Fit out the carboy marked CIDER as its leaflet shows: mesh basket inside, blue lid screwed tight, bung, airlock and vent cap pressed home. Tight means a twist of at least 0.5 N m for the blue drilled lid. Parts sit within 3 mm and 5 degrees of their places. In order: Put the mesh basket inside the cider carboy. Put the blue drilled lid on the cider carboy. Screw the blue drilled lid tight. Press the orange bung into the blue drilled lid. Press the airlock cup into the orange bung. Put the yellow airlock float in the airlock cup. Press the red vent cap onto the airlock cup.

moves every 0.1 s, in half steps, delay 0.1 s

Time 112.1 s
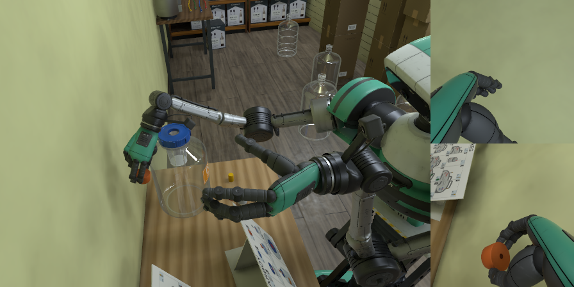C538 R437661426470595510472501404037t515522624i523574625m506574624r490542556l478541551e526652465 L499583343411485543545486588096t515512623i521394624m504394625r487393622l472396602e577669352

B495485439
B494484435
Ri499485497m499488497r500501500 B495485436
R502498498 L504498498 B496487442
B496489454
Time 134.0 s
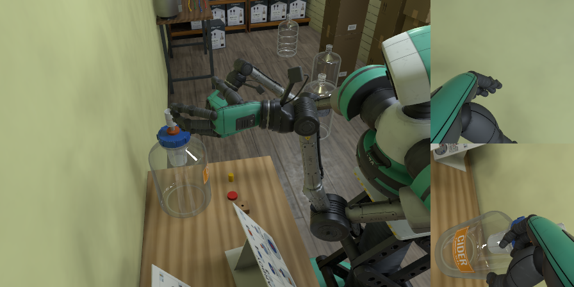C538 R493676502475595518437498422029t515515624i515575625m506543574r490541566l479539560e585678525 L487583396428485568570487571096t515512623i521394624m504394625r487393622l472396602e563669382

R527600540502504498500l500501500
R521600539502504500500
R517602538502504500500
R513606536502504500500
R508606531502504502500
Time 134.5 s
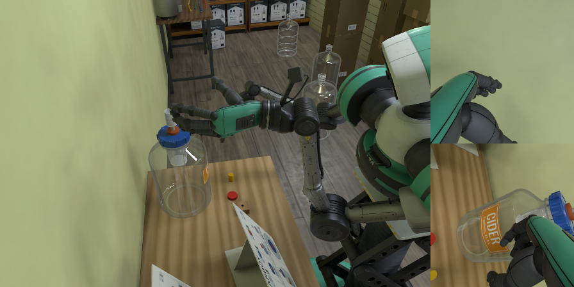C538 R500703513476595519435498424028t515517624i515576625m506544575r490540566l478539560e603689521 L487583396428485568570487571096t515512623i521394624m504394625r487393622l472396602e563669382

R505608526502504502500
R502608522502504500500
R499608516502504500500
R500602512502504502500
R504592509502504502500
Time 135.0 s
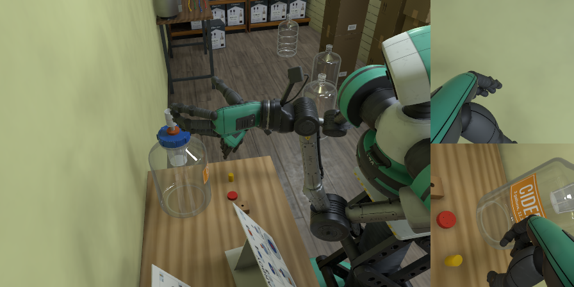C538 R502733519476595521432499426028t515517624i515576625m506544575r490540566l478539560e609694516 L487583396428485568570487571096t515512623i521394624m504394625r487393622l472396602e563669382

R505566505502504502500
R504540501
R502520502
R502510502
hold
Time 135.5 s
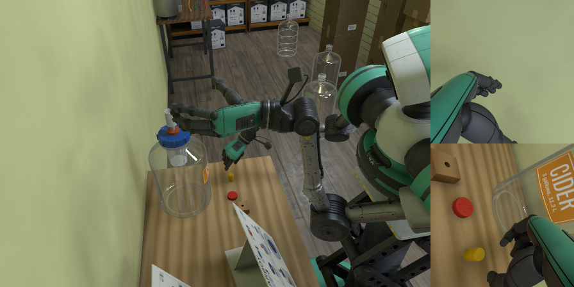C538 R503749520476594523431500428028t515517624i515576625m506544575r490540566l478539560e610696512 L487583396428485568570487571096t515512623i521394624m504394625r487393622l472396602e563669382

hold
hold
hold
R497510496
R496524491
R496540489
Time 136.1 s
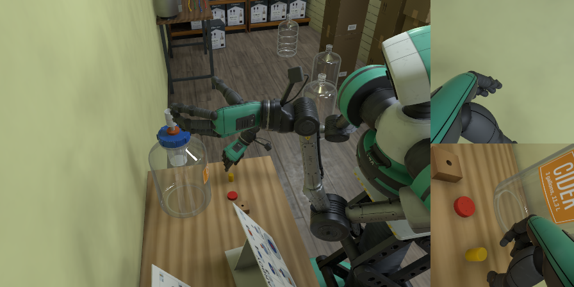C538 R503750520476594523431500428028t515517624i515576625m506544575r490540566l478539560e610697512 L487583396428485568570487571096t515512623i521394624m504394625r487393622l472396602e563669382

R496548489t500503500i500497500e488512478
R497540494m500500499
R500526498t500508499i500493499m500500497r500500498l501500498
R500512500t500501500i500499500m500500499r499500500l501500500
R500504500t500505499i500495499r500500499l500500499
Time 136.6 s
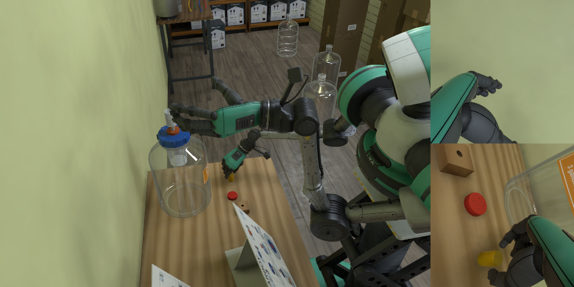C538 R502760518476594522431500428020t515522624i515572625m506544573r490540565l479539559e608699508 L486583396428485568570487571096t515512623i521394624m504394625r487393622l472396602e563669382

Rt500498500i500501500m500500502r500500501l500500501
Rt500501500i500498500
Rt500505501i500494501
Rt500502500i500497500
Rt500505499i500495499m500500499r500500499l500500499
Rt500502500i500497500m499500500r500499500l500499500
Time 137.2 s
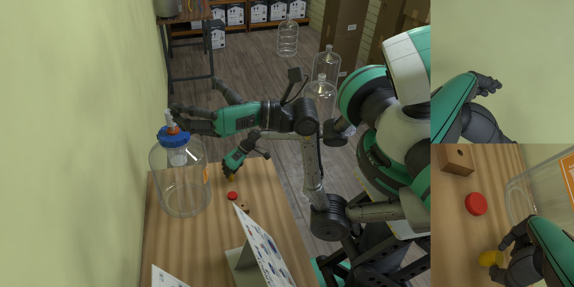C538 R501761518476594523431500428014t515526624i516567625m506543574r490540566l479539560e608699508 L487583396428485568570487571096t515512623i521394624m504394625r487393622l472396602e563669382

Rt500503500i500497500m499500500r500499500
Ri500497501
Rt499500500i500499500r500501500
Rt500504499i500495499m501500499r500501499l500501499
Rt501509498i501491497m501500497r500500497l501500497
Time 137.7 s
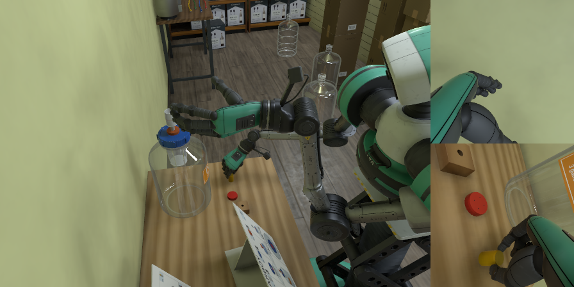C538 R501761518476594523431500428012t515527624i516565626m506543574r490540566l478538560e608699508 L487583396428485568570487571096t515512623i521394624m504394625r487393622l472396602e563669382

Rt501510498i501491497r500500497l501501497
Rt501510498i501490498m500500497r500500497
Ri501491498m500500497r500500497l501501497
Rm500500497r500500497
Rm500500497r500500497
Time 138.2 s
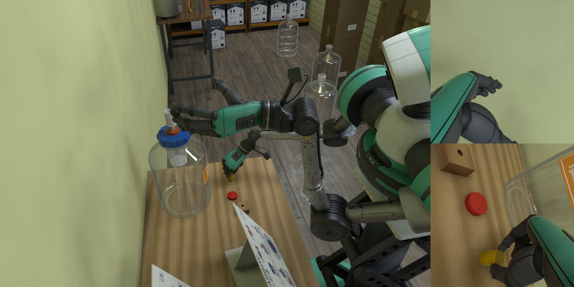C538 R501761518476594523431500428010t515529624i515564626m507543570r490540562l479540555e608699508 L487583396428485568570487571096t515512623i521394624m504394625r487393622l472396602e563669382

R500496500m500500497r500500497l500500498
R500484500
R500468500m500500497r500501497l500500498
R500440498
R497416496500500498500
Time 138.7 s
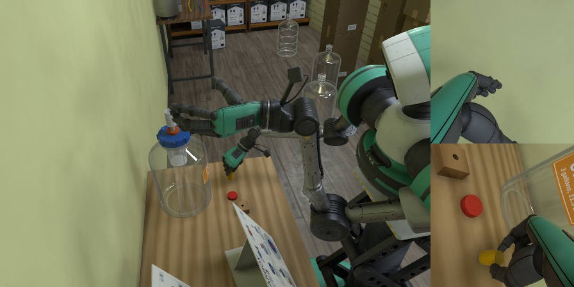C538 R502756518476594523431500428010t515529624i515564626m507544565r491540558l479540553e608698509 L486583396428485568570487571096t515512623i521394624m504394625r487393622l472396602e563669382

R495398493m500501498r499501499l500501499
R492392491
R490390490e481486520
R486390488500500498500m500501499r500502499l500501499e473484517
R485390486e465480519
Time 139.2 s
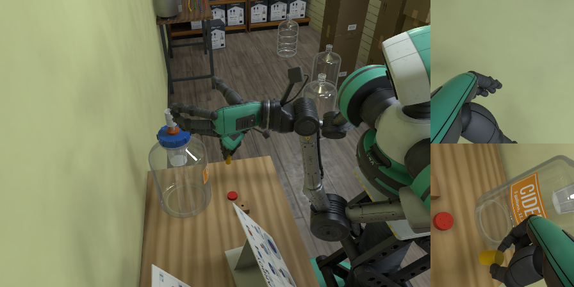C538 R500728516477595523430500428010t516529624i515564625m507545563r490542556l479541551e608695515 L487583396428485568570487571096t515512623i521394624m504394625r487393622l472396602e563669382

R485390486e459476522
R485392486502498498500e453472521
R481392485
R479392484
R476394482
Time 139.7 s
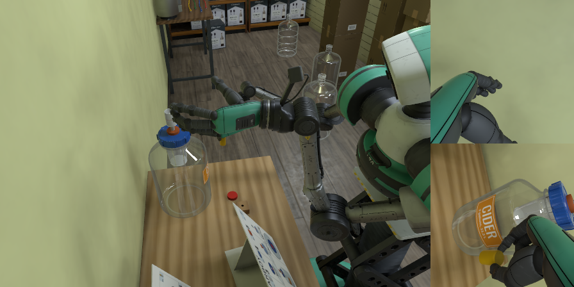C538 R495698513478595524431502428011t516529624i515564625m507545562r490543556l478542551e597688521 L487583396428485568570487571096t515512623i521394624m504394625r487393622l472396602e563669382

R474394482500500498500
R470394481e427452503
R466396478e424448493
R459400475498500498500e423444488
R453402474e423438479
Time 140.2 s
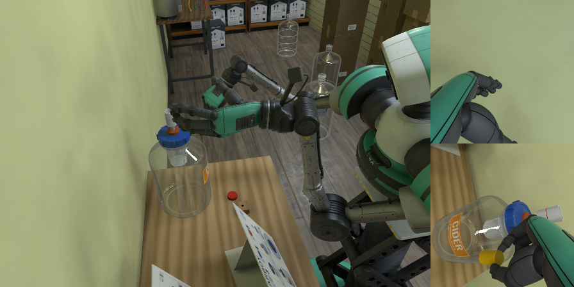C538 R486670509479595524430503428011t516529624i515564625m507545562r490543556l478542551e579675524 L487583396428485568569487571096t515512623i521394624m504394625r487393622l472396602e563669382

R448408473e421436467
R440412470500498500500
R431420466
R422430461
R415442458500500502500
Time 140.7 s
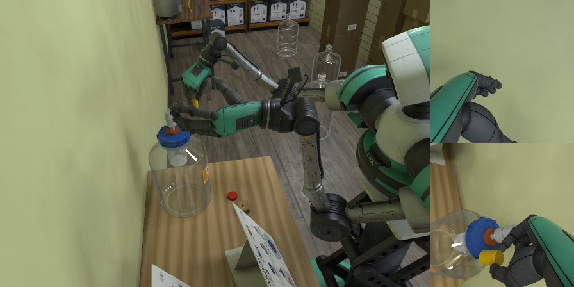C538 R470647502481595524431505428011t516529624i515564625m507545562r490543556l478542551e557656516 L487583396428485568569487571096t515512623i521394624m504394625r487393622l472396602e563669382

R415462458500500500500
R422480461
R444496471
R469504483
R484506493
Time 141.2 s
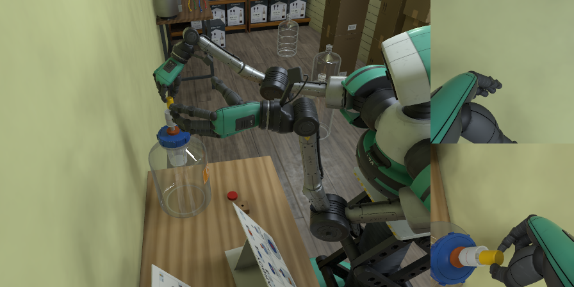C538 R451640495483595524430506428011t516529624i515564625m507545562r490543556l478542551e545636500 L486583396428485568569487571096t515512623i521394624m504394625r487393622l472396602e563669382

hold
hold
Rt499509497
R500502500502500500500
R500508498505500495500
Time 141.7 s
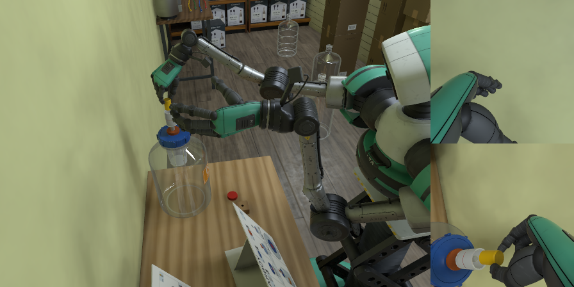C538 R450640494481595524431505428011t515529624i515564625m507545562r490543556l478542551e544636499 L486583396428485568570487571096t515512623i521394624m504394625r487393622l472396602e563669382

R497514496509500492500
R497520496507500495500
R500526498504500497500
R500528500502500498500
R500524502
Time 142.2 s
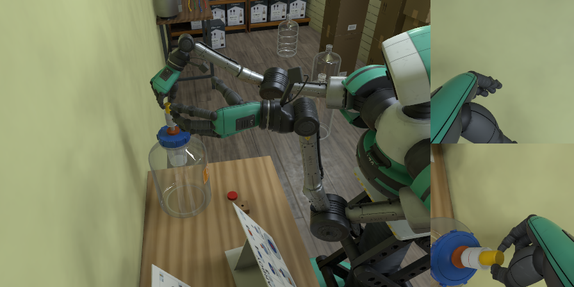C538 R449645494486595529431512429011t514529624i515564625m507545562r490543556l478542551e543636497 L486583396428485568570487571096t515512623i521394624m504394625r487393622l472396602e563669382

R500516500t501509498
R500508500
hold
hold
hold
R504500499
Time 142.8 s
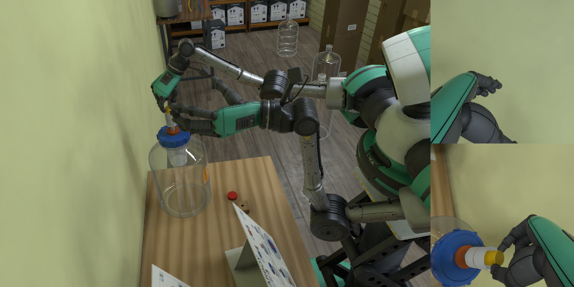C538 R449649494486595529431512429011t515529624i515564625m507545562r490543556l478542551e544638498 L486583396428485568570487571096t515512623i521394624m504394625r487393622l472396602e563669382

hold
hold
Rt501507499i501493498
Rt500502500i500498500
Rt500499500i500501500
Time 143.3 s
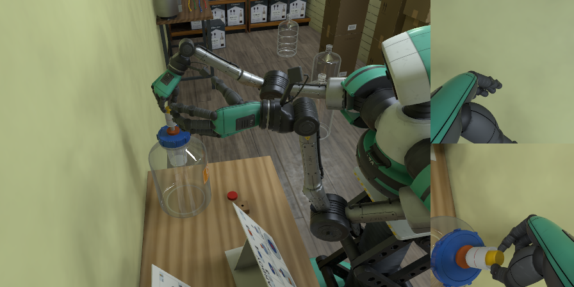C538 R450649494486595529431512429011t515529624i515564625m507545562r490543556l478542551e544639498 L486583396428485568570487571096t515512623i521394624m504394625r487393622l472396602e563669382

Ri500502500
Rt500498500i500502500
R502498498t500498500i500502500
Rt500496500i500503500
Rt500497500i500504500m500499504r500499502l500499501
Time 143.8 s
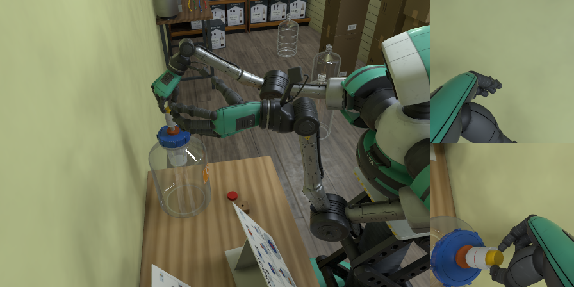C538 R450649494486595529431512429014t514526624i515566626m507545562r490543556l478542551e544639498 L486583396428485568570487571096t515512623i521394624m504394625r487393622l472396602e563669382

Rm500499506r500498506l500498505
Rr500499504l500498504
Rm500500506r500497505l500500505
Rm500500502r500498504l501499504
Rm500500502l501499504
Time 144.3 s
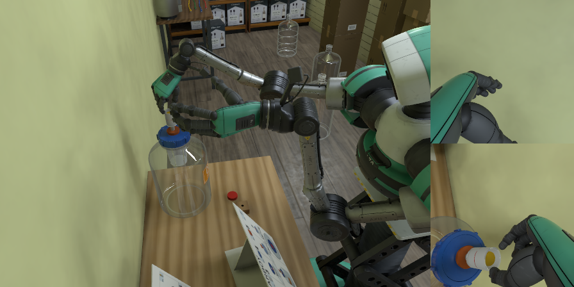C538 R450649494486595529431512429019t514524624i515570626m507544569r490541561l478540555e544639498 L486583396428485568570487571096t515512623i521394624m504394625r487393622l472396602e563669382

Rt501500500m499500502r500500502
Rr500500502
R500496500m500500502l500500501
R500484500m500500502r500501501
R504472497t500497500i500502499r500501501
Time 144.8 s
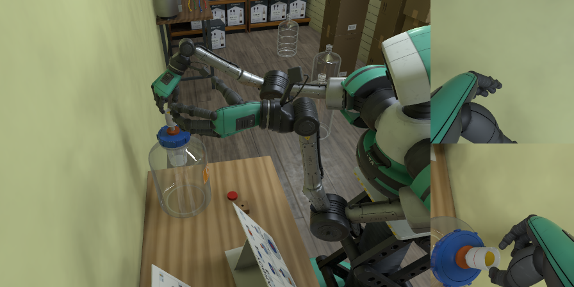C538 R450648494486595529431512429019t515523624i515571626m506544572r490539565l479539559e544639498 L486583396428485568570487571096t515512623i521394624m504394625r487393622l472396602e563669382

R520470488500502502500t500492500i500508499m500500502
R539480477498504502500t500487500i500513500
R562510473496506503500t500486500i500514500
R578538472498506502500
R586560479498506500500
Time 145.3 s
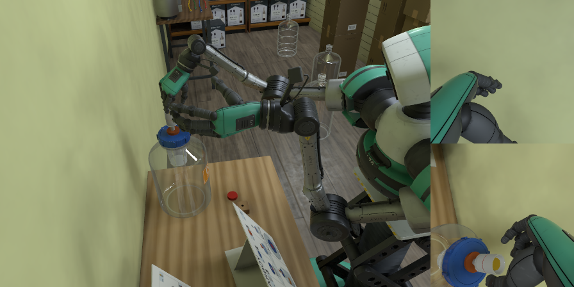C538 R459646488485595529429509431039t515510624i515584625m506544574r490540566l479539560e546645501 L486583396428485568570487571096t515512623i521394624m504394625r487393622l472396602e563669382

R583570485498504500500
R578578492498504500500
R573582499498504500500
R568586506498504498500
R565590511498504498500
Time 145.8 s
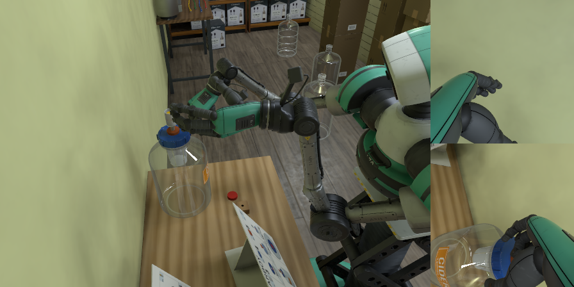C538 R480666483483595528426507433043t515507624i515587625m506544574r490540566l479539560e561669513 L486583396428485568570487571096t515512623i521394624m504394625r487393622l472396602e563669382

R559592514498504500500
R556594516500504500500
R550596519500504500500
R543596523
R537598524500502500500
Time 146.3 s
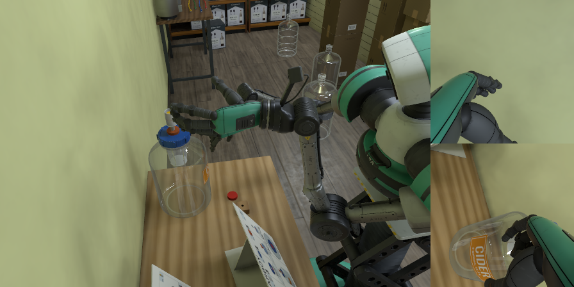C538 R495692487483595527424505435043t515507624i515587625m506544574r490540566l479539560e585682521 L487583396428485568570487571096t515512623i521394624m504394625r487393622l472396602e563669382

R531602525498504502500
R523604524498504502500
R516606521500504502500
R509606519500504502500
R503608516498504502500
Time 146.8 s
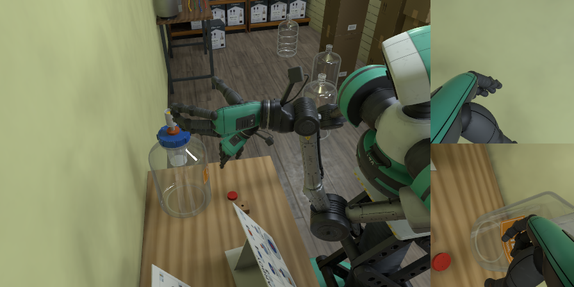C538 R502720492482595526422503438043t515507624i515587625m506544574r490540566l479539560e605689522 L487583396428485568570487571096t515512623i521394624m504394625r487393622l472396602e563669382

R498608513498504502500
R497608509498504502500
R499600504498504502500
R502588502500504502500e511522470
R502562502
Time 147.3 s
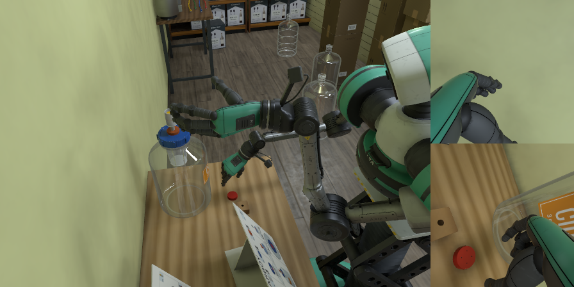C538 R502748495482595525420501440043t515507624i515587625m506544574r490540566l479539560e611694516 L486583396428485568570487571096t515512623i521394624m504394625r487393622l472396602e563669382

R504536499500502502500
R502518500
R502510500
hold
hold
